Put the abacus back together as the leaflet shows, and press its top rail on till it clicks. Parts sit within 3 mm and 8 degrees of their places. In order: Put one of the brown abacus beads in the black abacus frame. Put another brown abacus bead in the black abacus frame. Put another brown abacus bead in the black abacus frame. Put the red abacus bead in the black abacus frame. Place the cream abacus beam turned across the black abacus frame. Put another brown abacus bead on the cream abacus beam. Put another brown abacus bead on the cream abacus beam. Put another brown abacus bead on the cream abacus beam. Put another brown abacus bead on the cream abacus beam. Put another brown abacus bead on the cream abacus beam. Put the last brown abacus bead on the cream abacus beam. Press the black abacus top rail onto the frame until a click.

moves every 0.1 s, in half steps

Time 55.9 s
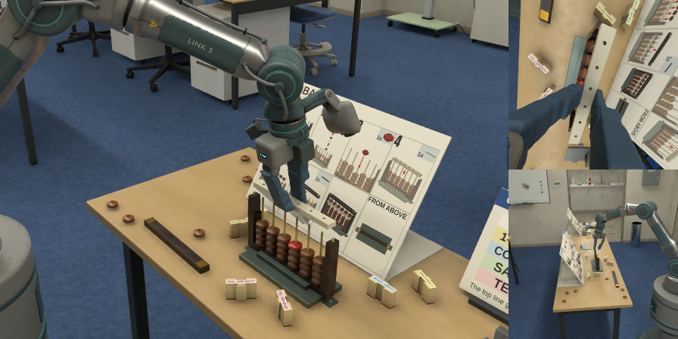C527 R523639492515598512576481562018e423546489

hold
hold
hold
R495496504
hold
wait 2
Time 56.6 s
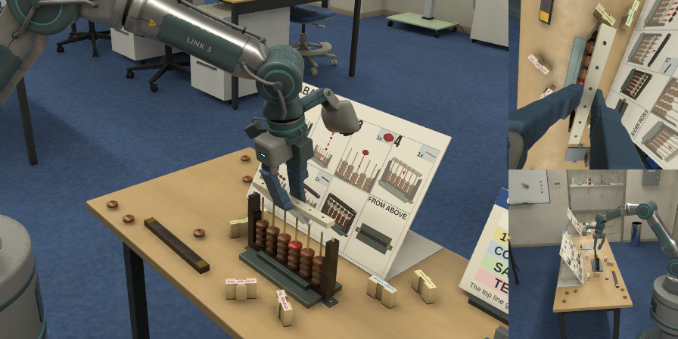C527 R522638492515598512576481562018e422545489

R500508500
R500518500499502502500
R497520500
R497514500
R497514500
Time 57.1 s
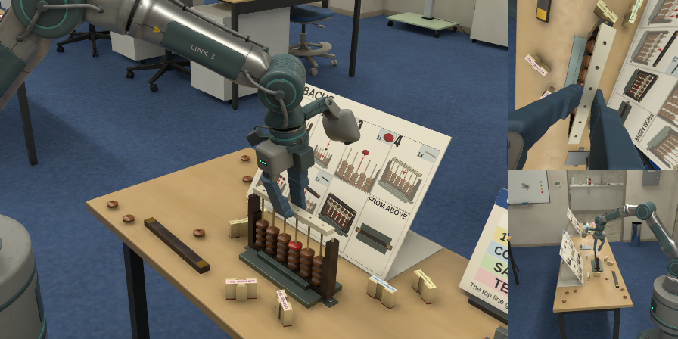C527 R523643492514598512576482562018e424547490

R497516500
R497520500
R497522500
R497528500
R497532500
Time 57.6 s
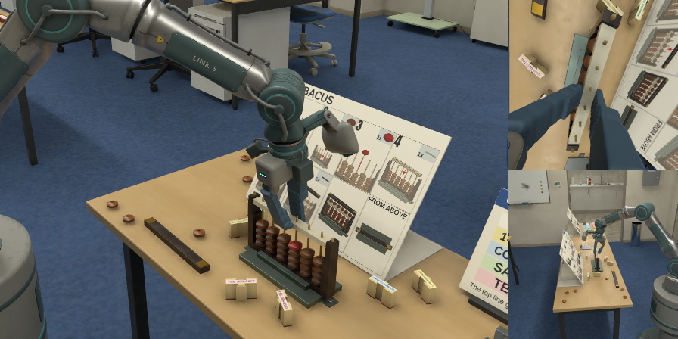C527 R523649492514598512576482562018e426549489

R497528500
R497518500
R497506500
hold
hold
R497500500500500500510
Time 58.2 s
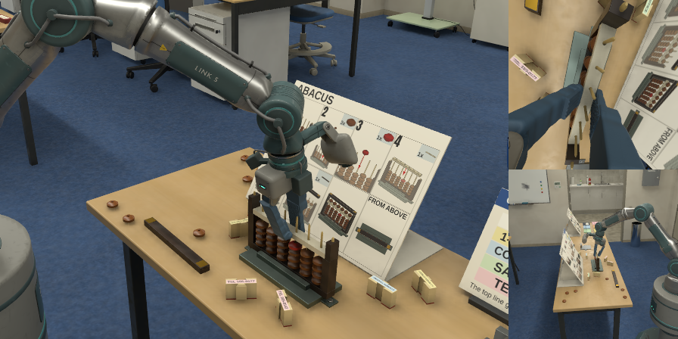C527 R523654492514598512576482562018e427550489

hold
hold
hold
R499486502
R500468503
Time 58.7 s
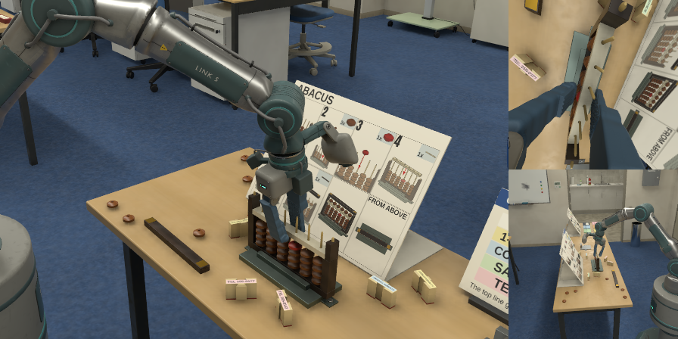C527 R523653492514598512576482562028e427550489

R499442504
R497418508
R489418529500500500505
R478440565
R471466592
